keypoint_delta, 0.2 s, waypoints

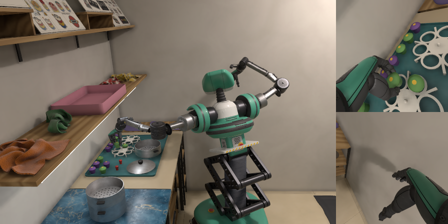R 501 541 2257, 0 100 1, -41 -1 91, 96, tips 15 -12 123, 21 106 124, 4 106 125, -13 107 122, -28 104 102. L -435 820 1867, -1 100 0, 82 1 -57, 36, tips 15 -20 124, 24 -71 125, 7 -72 125, -10 -41 58, -21 -40 52. Base. Camera 885, -2 31 95, 100 8 0

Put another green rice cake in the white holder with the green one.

R501500501500499498500501498 L500507500488500508512500492t501485497i499508498m500508498r499497498l500498498 B500500499
